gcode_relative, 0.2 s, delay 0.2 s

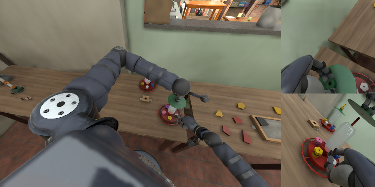R 475 -6 844, 12 23 -97, 46 85 26, 0, tips 33 78 94, 29 110 122, 5 40 64, -10 38 58, -22 37 54. L 512 94 1027, 0 0 -100, -99 -15 0, 18, tips 15 -28 124, 24 -61 125, 6 -62 125, -10 -43 56, -22 -42 51. Base. Head 41 52. Camera 107 49 1505, 46 41 -79, 66 -75 0

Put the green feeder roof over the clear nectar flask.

T2 G91 G1 X0.1 Y-0.2 Z-4.3 A0.0 B0.0 C0.0 S3.2
